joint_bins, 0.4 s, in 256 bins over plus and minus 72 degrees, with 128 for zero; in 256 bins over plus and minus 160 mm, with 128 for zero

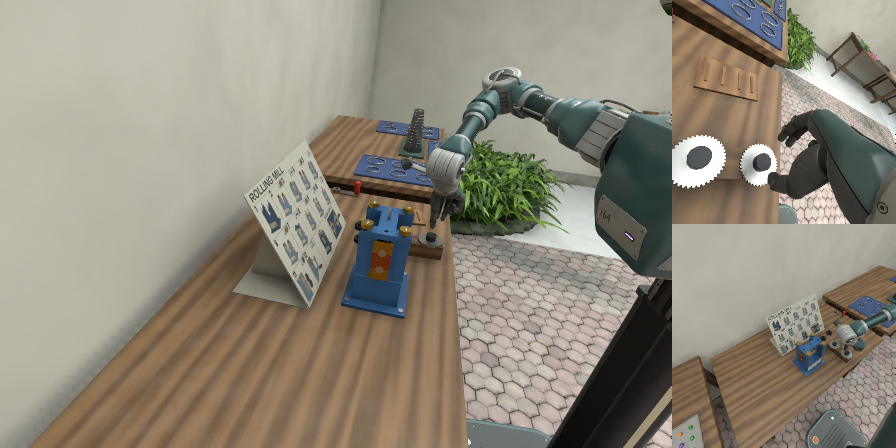R joints 107 67 -133 128 -104 102 -2, 327 -334 878, 0 -1 -100, -43 -90 1, 46, tips 15 17 124, 24 78 125, 7 78 126, -10 40 66, -21 40 59. Torso joints 684. Base. Camera 533 618 1362, 7 -87 -49, -99 -12 8

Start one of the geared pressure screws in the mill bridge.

125 127 128 126 126 125 129 122 128 128 128 128 128 128 128 128 128 128 128 128 128 128 128 128 128 128 128
